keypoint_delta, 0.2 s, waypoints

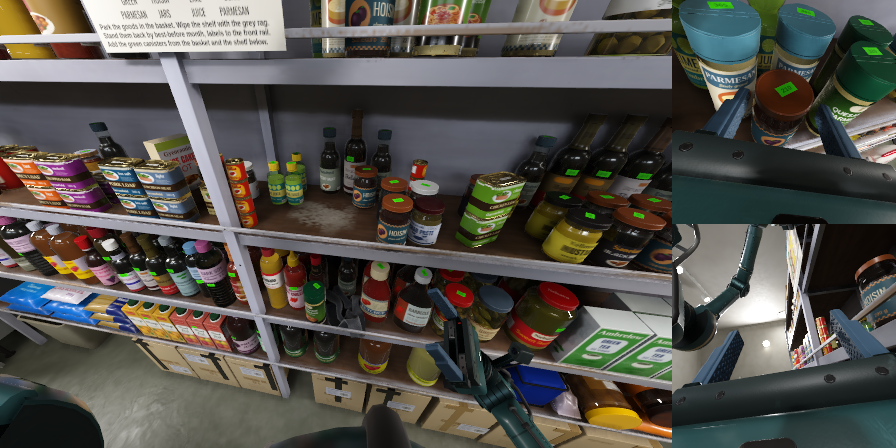R 171 356 221, -62 -75 24, 34 1 94, 100. L 38 -117 414, 51 42 75, 83 -1 -56, 76. Base. Head 10 35. Camera 1439, 0 57 82, 100 0 0

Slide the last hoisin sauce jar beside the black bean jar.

R500500500 L489510470495501507492502501
